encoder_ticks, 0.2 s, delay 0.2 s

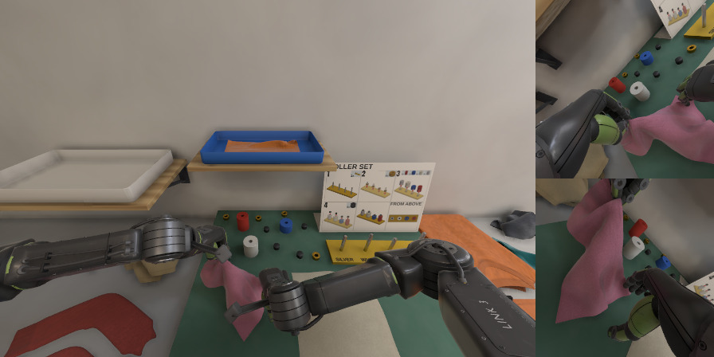R joints 72 23 -101 123 -152 86 -86, 379 0 52, 1 0 -100, 98 22 1, 74, tips 15 2 125, 21 92 125, 4 92 126, -12 92 121, -27 91 109. L joints 81 53 -86 130 49 -73 66, 435 140 155, 2 0 -100, -96 27 -2, 0, tips 15 -53 119, 22 -58 126, 4 -56 125, -12 -50 122, -28 -52 109. Torso joints 470. Base. Head 0 32. Camera 112 1 613, 85 0 -52, 0 -100 0
2866,2308,899,3447,323,3027,1064,74,15,2,125,21,92,125,4,92,126,-12,92,121,-27,91,109,2967,2657,1065,3524,2603,1221,2794,0,15,-53,119,22,-58,126,4,-56,125,-12,-50,122,-28,-52,109,470,0,0,2048,2050,2407

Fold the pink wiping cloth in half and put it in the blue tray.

2866,2308,899,3447,324,3027,1065,75,15,2,124,21,92,125,4,92,126,-12,93,121,-28,94,107,2968,2657,1065,3524,2604,1222,2793,0,21,-79,101,19,-33,114,5,-43,119,-12,-50,122,-28,-52,109,470,0,0,2048,2052,2407
